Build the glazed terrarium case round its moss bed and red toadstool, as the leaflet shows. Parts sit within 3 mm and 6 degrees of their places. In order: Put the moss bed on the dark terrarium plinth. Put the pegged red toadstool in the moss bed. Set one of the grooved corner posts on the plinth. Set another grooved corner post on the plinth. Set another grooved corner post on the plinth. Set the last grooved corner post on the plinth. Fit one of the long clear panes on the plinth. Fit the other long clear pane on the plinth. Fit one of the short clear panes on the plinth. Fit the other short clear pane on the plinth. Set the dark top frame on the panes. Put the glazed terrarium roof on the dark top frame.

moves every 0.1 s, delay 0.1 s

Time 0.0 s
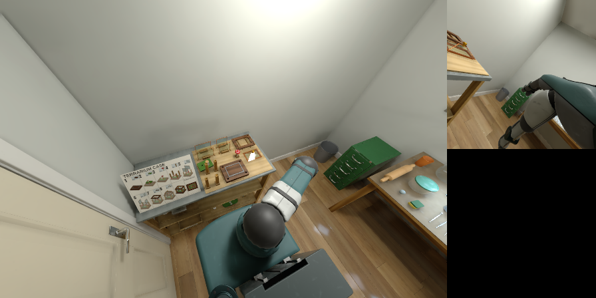C551 R573732327531588536564453560096t515488623i521606624m504606625e585636333 E477551

hold
R495496505499497501500
R486490513498492501500
R475483523497486502500
R466477532495481503500
R465476534495481503500
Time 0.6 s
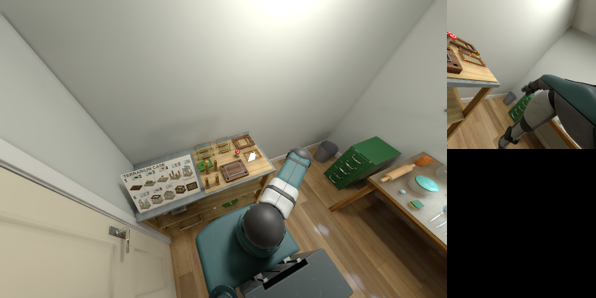C551 R564726336521591537553458574096t515488623i521606624m504606625e574625344 E477551

R477484522497488502500
hold
R499500501
hold
hold
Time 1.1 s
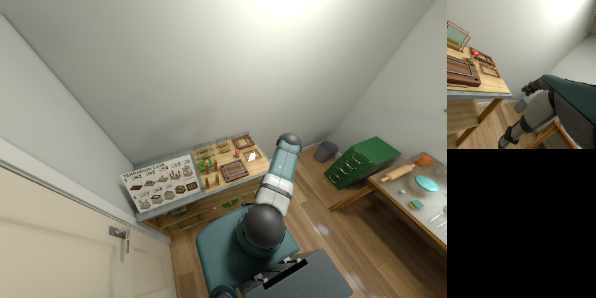C551 R558722342516592536546461580096t515488623i521606624m504606625e566617349 E477551

R500499502
R505497512498499501500
R511494524495499502500
R517490538492498502500
R520487548490498503500
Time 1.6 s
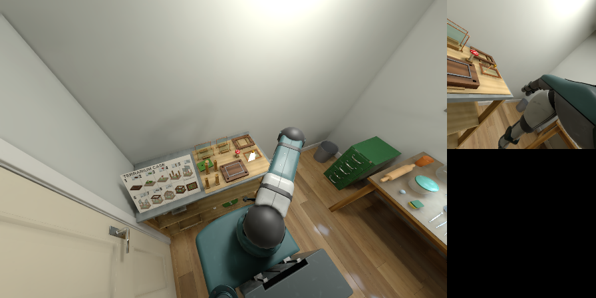C551 R562720351513594530545467583096t515488623i521606624m504606625e565602349 E477551

R513482553490496504500
R500478553490493504500
R480475546491489502500
R462473537493486502500
R451474529495485501500
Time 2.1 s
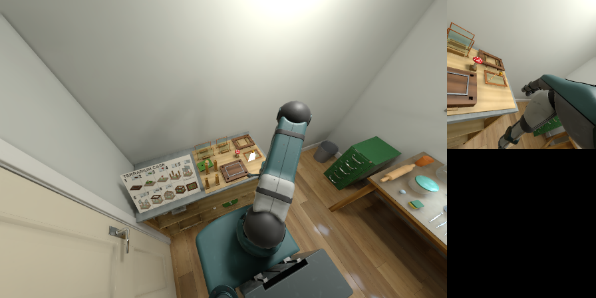C551 R557708376505599516532484593096t515488623i521606624m504606625e550573343 E477551

R446474525497484501500
R445475523497485501500
R445475523497485501500
R444475523497486501500
R444475523496486500500
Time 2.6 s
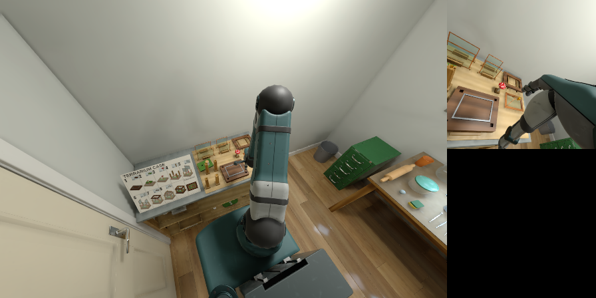C551 R529695388500599510505490599096t515488623i521606624m504606625e530559336 E477551

R444475523496487500500
R444475523497487500500
R444475523497488500500
R445476522497489500500
R448476521497490500500
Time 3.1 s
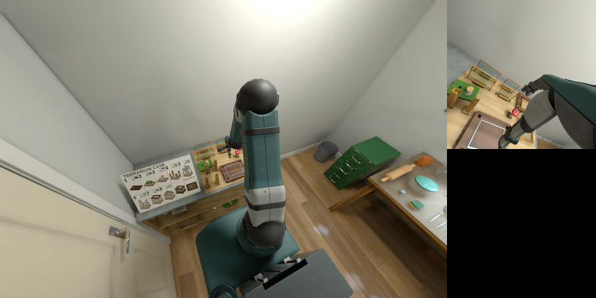C551 R501681400500600504482496598096t515488623i521606624m504606625e517553329 E477551

R453479519497491500500
R464484514498494500500
R476490509499496500500
R487495505
hold
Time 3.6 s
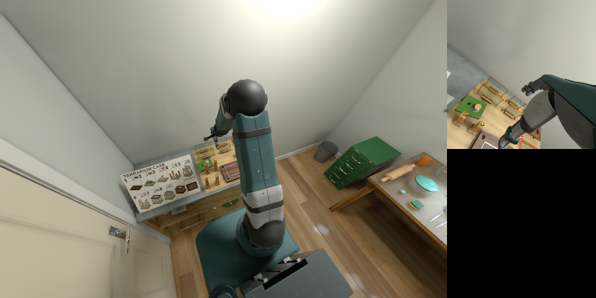C551 R485674407500600500472500596096t515488623i521606624m504606625e512553328 E477551

hold
R500500499
hold
R500504500e500504500
R500510500e500511500
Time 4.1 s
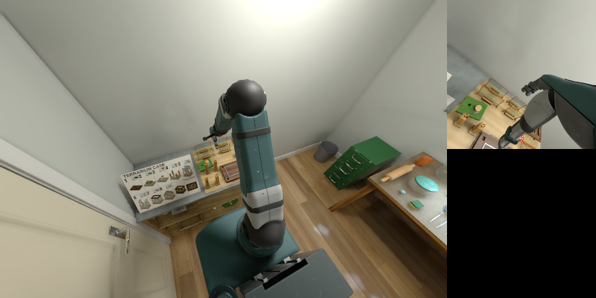C551 R484674407500600500472500596096t515488623i521606624m504606625e511553328 E477551

R500518500e500518500
R500523500e500522501
R500527500e499524503
R500524500e499523502
R500522500e500522501
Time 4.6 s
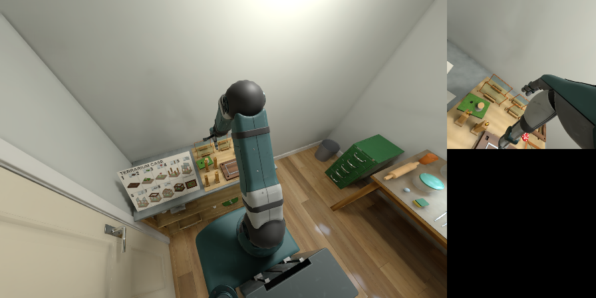C551 R484676407500600500472500596096t515488623i521606624m504606625e511553329 E477551

R500520500e500521500
R500520500e500521500
R500520500e500521500
R500520500e500520500
R500519500e500519499
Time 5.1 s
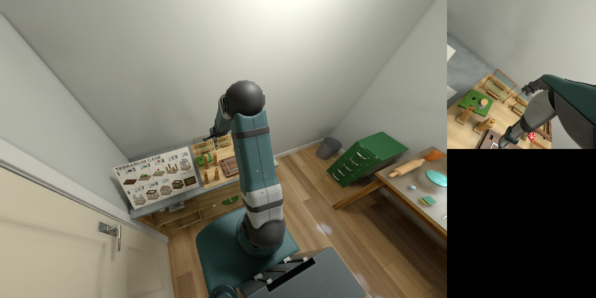C551 R484676407500600500472500596096t515488623i521606624m504606625e511553329 E477551

R500519500e500520499
R500516500e501518497
R500509500e501512496
hold
hold
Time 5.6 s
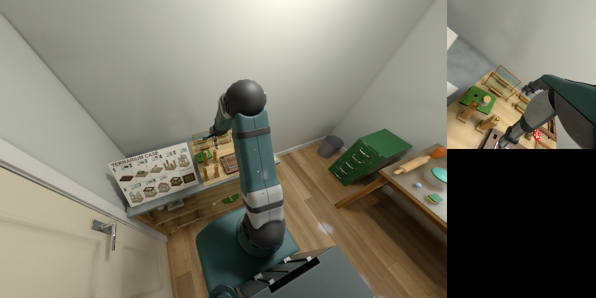C551 R484674407500600500472500596096t515488623i521606624m504606625e511552327 E477551

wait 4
Ri501500500
Ri502500500m501500500
Rm502500500
Ri502500500
hold
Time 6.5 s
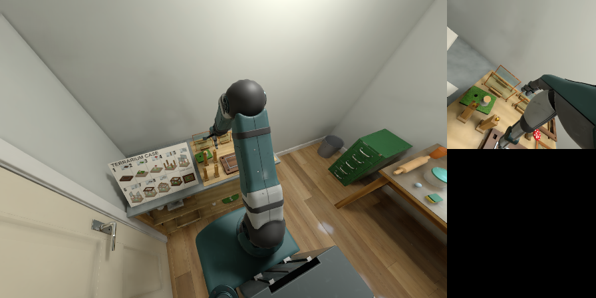C551 R484674407500600500472500596096t515488623i524605624m506606625e511552328 E477551

hold
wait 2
R493505504500500501500t500510501i500486501m500489500
R486509508499501502500t500511501i500485501m500488500
R481511510499502503500t500513501i500487500m500488500
R480511510499502504500t500512500i500490500m500488500
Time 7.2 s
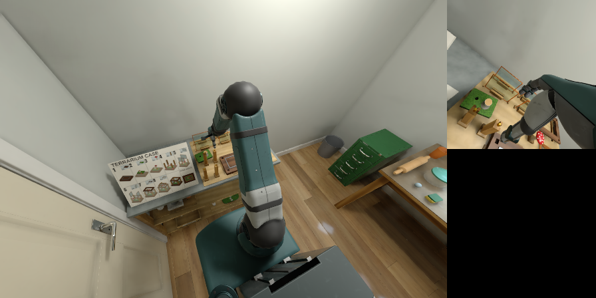C551 R479677410497600499473500596079t515499624i524591625m506595625e509556331 E477551

R480511510500502504500t500512500i500488500m500488500
R481511510499502503500t500512500i500488500m500488500
R481513509499502503500t500512500i500490500m500488500
R482516508499502503500t500509500i500495500m501495500
R486520507500501503500t500503500m501495500
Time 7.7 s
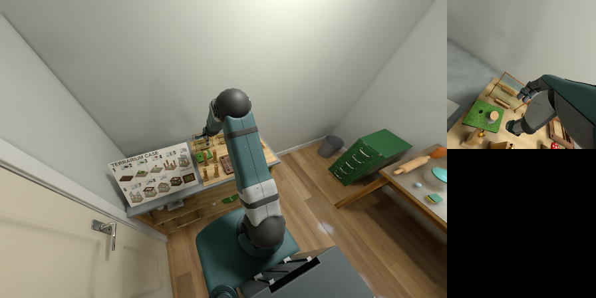C551 R469684415491600497477501597046t515516624i524576625m506578625e504564336 E477551

R489524505500501502500t500502500m500497500
R493528503i500498500
R497530502t500509499i500494499m500495499
R500530500t500503500i500498500m500498500
R500529500t499500500i500502500m500501500
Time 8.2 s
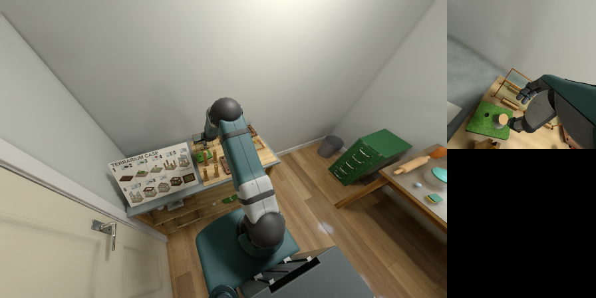C551 R466699416490599497478501597036t515522624i524572625m506573625e500575343 E477551

R500526500t500497500m500502500
R500521500i500502500
R501512500t500499500
hold
R500500500
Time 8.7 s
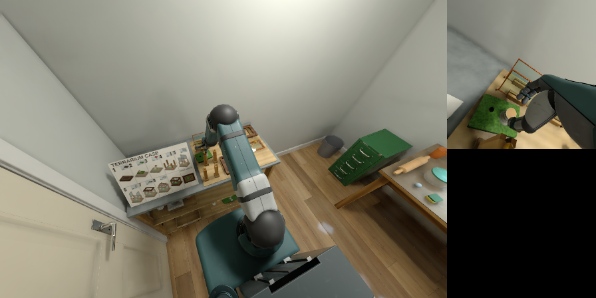C551 R466708416489599497478500597042t515518624i524575625m506575625e499582346 E477551

hold
R500500500
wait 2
R500508500
R500515499
R500519499
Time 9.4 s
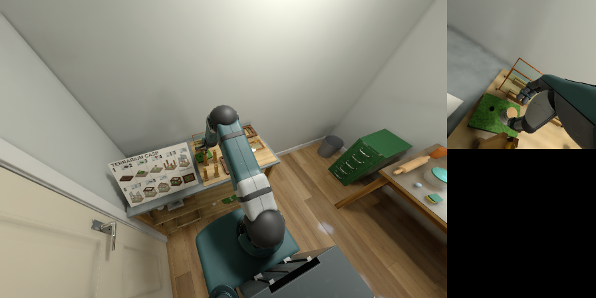C551 R466711416489599497478500597042t515518624i524575625m506575625e498584347 E477551

R500518500
R501516500
R501511500501501501500
R500506500
R500501500500500500500
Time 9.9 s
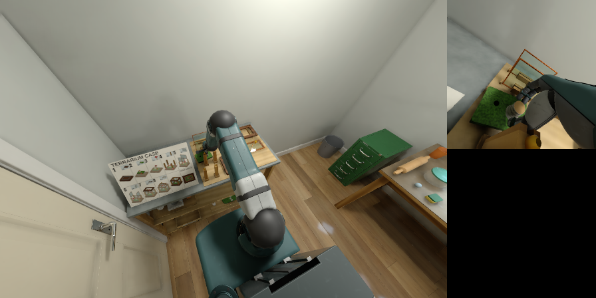C551 R466718416489599498478500598042t515518624i524575625m506575625e498590349 E477551

R500500500
hold
Rt500505500i500495500m500496500
hold
Rt500505500i500495500m500496500
Rt500504500i500495500m500496500
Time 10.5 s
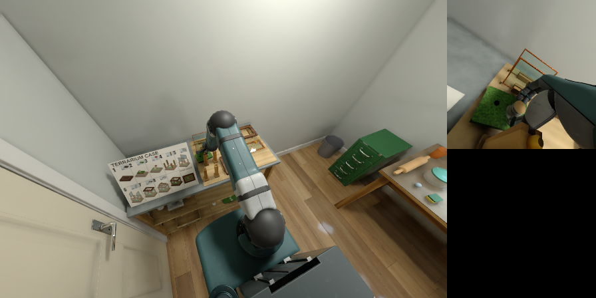C551 R466718416489599498478500598034t515522624i524571625m506572625e498590349 E477551

Rt500504500i500495500m500496500
Rt500504500i500495500m500496500
Rt500504500i500495500m500496500
Rt500504500i500495500m500496500
Rt500499500i500500499m500496500
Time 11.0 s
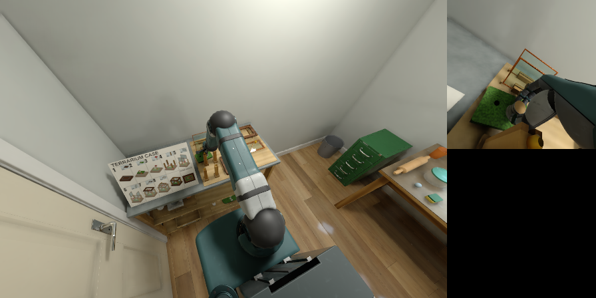C551 R466718416489599498478500598024t515527625i524565626m506567625e498590349 E477551

Ri500501500m500495500
Rt500508498i499496499m500498499
Rt501516496i499492498m500496498
Rt501514497i499493499m500498499
Rt501513497i499493498m500496498
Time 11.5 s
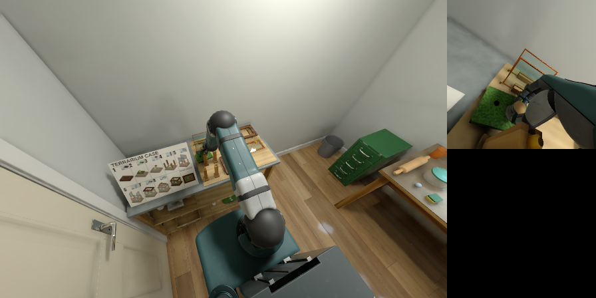C551 R466718416489599498478500598022t515528624i524564625m506565625e498590349 E477551

Rt501513497
Rm500495498
hold
R500499500
R500494500
R500487500
R500476500
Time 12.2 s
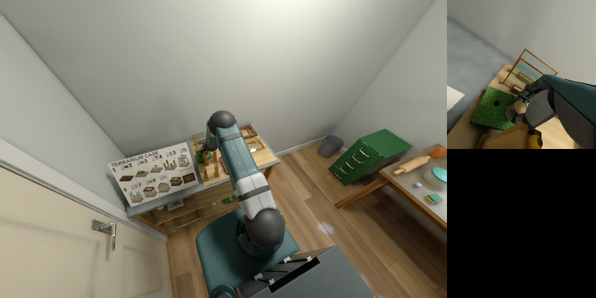C551 R466716416489599498478500598021t515528624i524564625m507565625e498588348 E477551

R500466500
R500460500t503515496i499492498m499494498
R500459500t503517495i499491497
R500465500t503519494i498490497m499493497
R500473500
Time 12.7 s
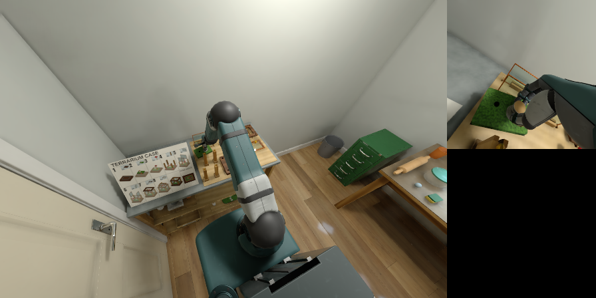C551 R466698416489599498478500598021t515528624i524564625m506565625e501573342 E477551

R500485500
Rt502518495
hold
R499500500
hold
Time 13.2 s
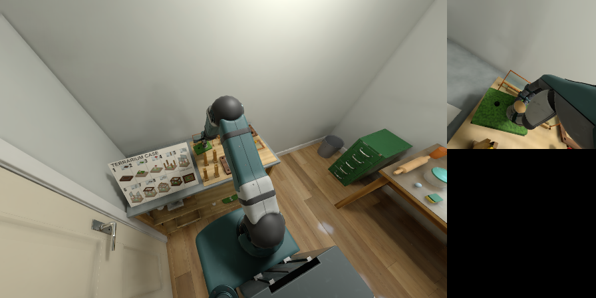C551 R466693416489599498478500598021t515528624i524564625m506564624e501571341 E477551

hold
R500486500
R501472497
R507467483
R514471468
R518479458
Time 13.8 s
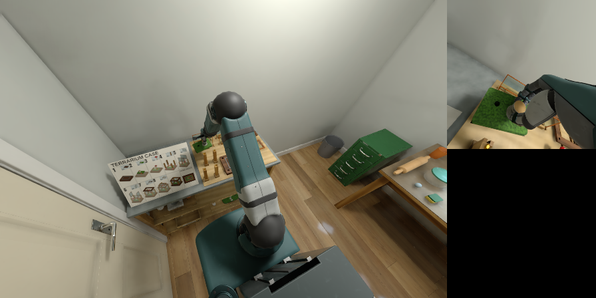C551 R468682412489599498478500598021t515528624i524564625m506564624e504560333 E477551

R519488455
R515494463
R510497474
R505499487
R502500496
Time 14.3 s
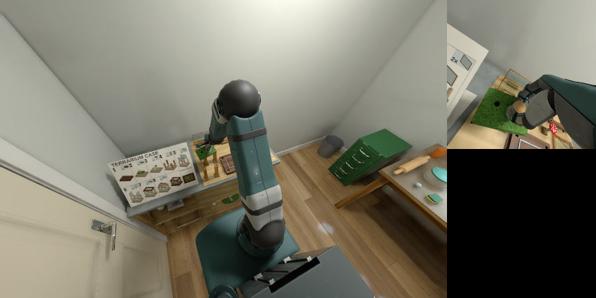C551 R476677394489599498478499598021t515528624i524564625m506564624e508550324 E477551

hold
hold
B500500499
B497500493
B493500480
R501499500500501501500 B488500464
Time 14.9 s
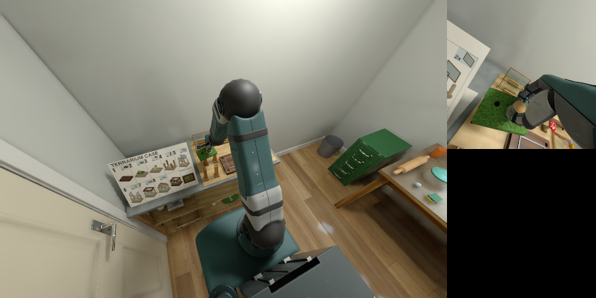C551 R476678393489599498478500598021t515528624i524564625m506564624e509550323 E477551

B483501451
B478501440
R501499499 B476501433
B474502428
B474502425
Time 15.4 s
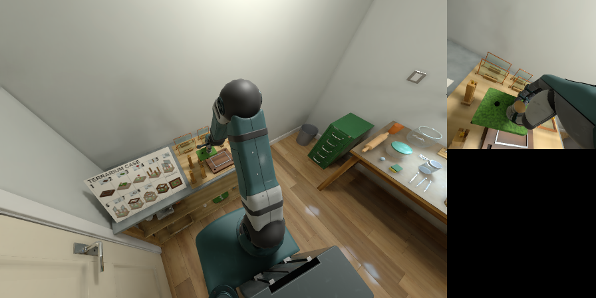C551 R476677393489599498479500598021t515528624i524564625m506564624e511550323 E477551

B474502427
B476502432
B478501439
Rt501518495i499489497m500494498 B481501449
B485501460
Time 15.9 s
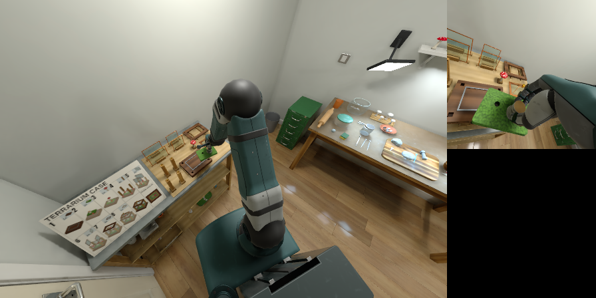C551 R476677393489599498479500598021t515528624i524564625m506564624e509550324 E477551

B491501473
R499500500 B497500489
R498500500 B507500493
B521500486
B536499473
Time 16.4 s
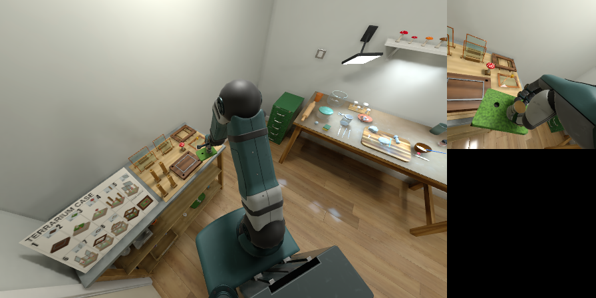C551 R476677394488599498479499598020t514528624i525563626m506565625e508550327 E477551

R500502505 B548499462
B556498457
B558498456
B555498458
B547498465
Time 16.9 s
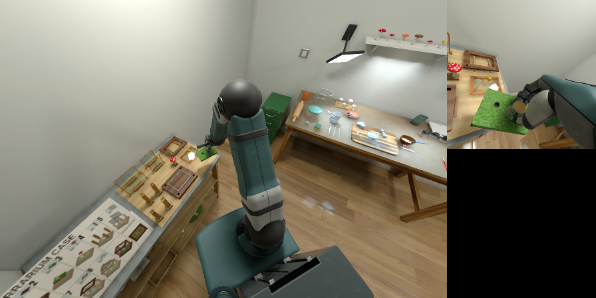C551 R476677393489599498479500598020t514528624i525563626m506565625e508550327 E477551

B536499473
B521499485
R500498497
hold
Rt503518495i497489496
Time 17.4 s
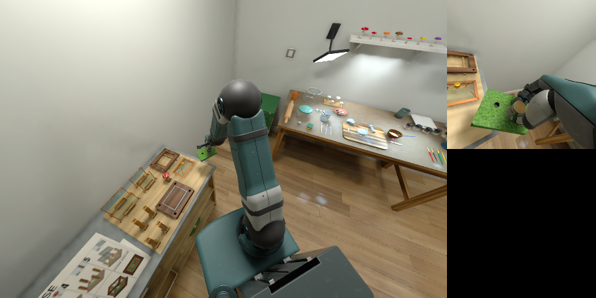C551 R476677393489599498479500598020t514528624i525563626m506565625e508550323 E477551

hold
hold
E506501
E528503
E560506
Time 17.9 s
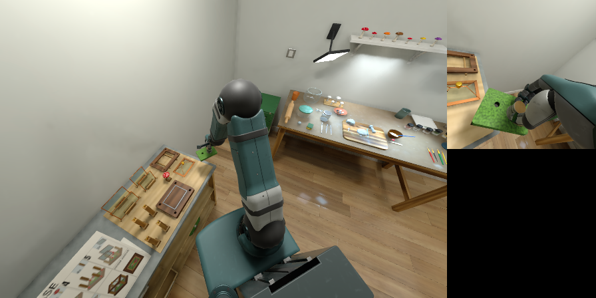C551 R478677394488599498480500598021t514528624i523564625m506565625e509550324 E478551

E594509
E621512
E633513
E629513
E610511
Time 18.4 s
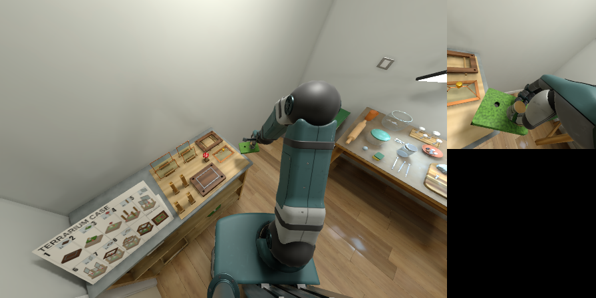C554 R565676382489599504534500594021t514528624i523564625m506565625e556549306 E509554

E577508
hold
hold
hold
hold
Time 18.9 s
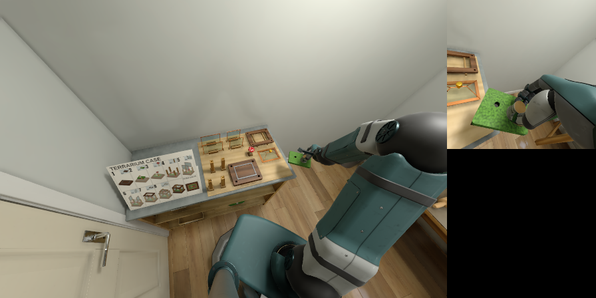C556 R611675352491599508563500578021t514528624i523564625m506565625e578549283 E528556

hold
hold
hold
R493501501495493498500
R485504502490485496500
R477507503485476494500
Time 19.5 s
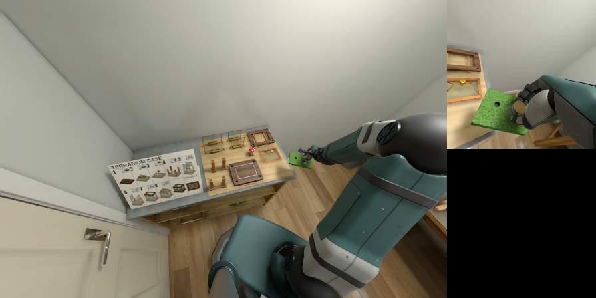C556 R609676352494600500554504584021t514528624i523564625m506565625e577549284 E528556

R470509504482469492500
R466510504481464492500
R465510504482463493500
R466510503483463494500
R465510502483461495500
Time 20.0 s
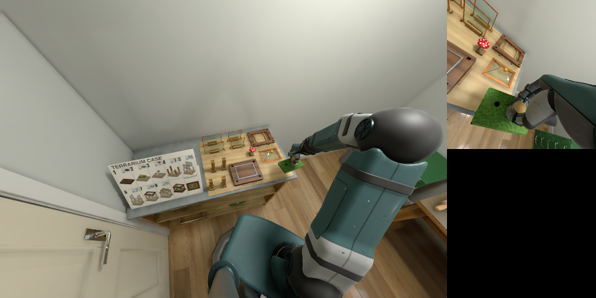C556 R594682352518594470497531595021t515528624i523564625m506565625e571552291 E528556

R465510502484461496500
R465510501484461497500
R466510501485460497500
R467510500486460498500
R467510499486460500500
